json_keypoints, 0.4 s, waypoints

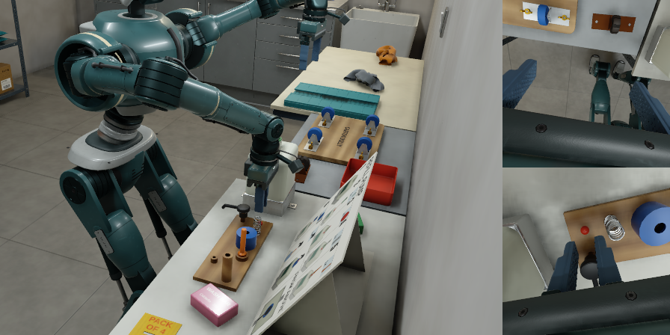R 459 -119 74, 1 0 -100, 9 -100 0, 21. L 417 307 332, 0 0 -100, 0 -100 0, 110. Base. Camera 811 -1091 707, -33 83 -46, 91 40 7
{"right": {"points": [457.8, -118.4, 193.6, 457.3, -98.4, 73.6, 461.0, -139.1, 73.7]}, "left": {"points": [417.2, 307.2, 452.2, 417.3, 242.1, 332.2, 417.3, 372.1, 332.2]}, "base": [0.0, 0.0, 0.000]}

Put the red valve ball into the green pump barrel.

{"right": {"points": [459.6, -116.7, 145.8, 459.2, -96.7, 25.7, 462.9, -137.4, 25.8]}, "left": {"points": [417.3, 307.2, 452.2, 417.3, 242.1, 332.2, 417.4, 372.1, 332.2]}}
